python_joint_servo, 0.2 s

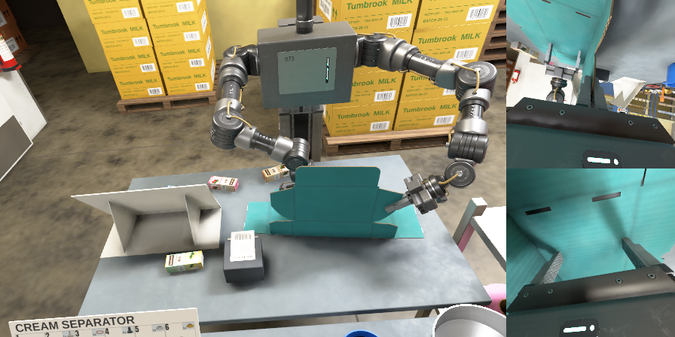R joints 80 9 -106 88 -61 -7 81, 493 -12 796, 1 21 -98, -100 5 0, 110. L joints 90 39 -116 73 -25 49 55, 611 196 936, -5 -81 -59, 100 -5 -2, 3. Torso joints 733. Base. Camera 1298 -145 1685, -77 -7 -63, -1 100 -9
right.servo_j([1.405, 0.149, -1.844, 1.538, -1.060, -0.121, 1.408])
right.gripper.move(0.110)
left.servo_j([1.577, 0.678, -2.018, 1.277, -0.433, 0.853, 0.960])
left.gripper.move(0.003)
torso.move(0.733)
base.move(0.000, 0.000, 0.000)

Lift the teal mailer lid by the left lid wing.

right.servo_j([1.384, 0.143, -1.858, 1.515, -1.040, -0.129, 1.383])
left.servo_j([1.600, 0.653, -2.067, 1.264, -0.445, 0.877, 0.889])
left.gripper.move(0.004)
torso.move(0.731)
